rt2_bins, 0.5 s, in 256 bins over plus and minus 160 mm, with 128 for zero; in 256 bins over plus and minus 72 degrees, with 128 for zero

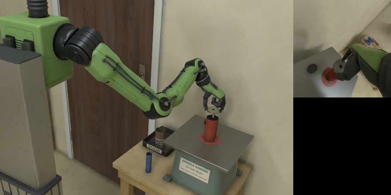R 526 -514 383, 1 0 -100, 22 -97 0, 30, tips 15 16 124, 15 77 125, 7 44 63, -10 42 57. Base. Camera -687 -791 1057, 79 40 -46, 47 -88 4

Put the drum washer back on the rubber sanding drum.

0 119 125 128 128 129 121 215 128 128 128 128 128 128 128 129 128 128 129 127 128 128 128
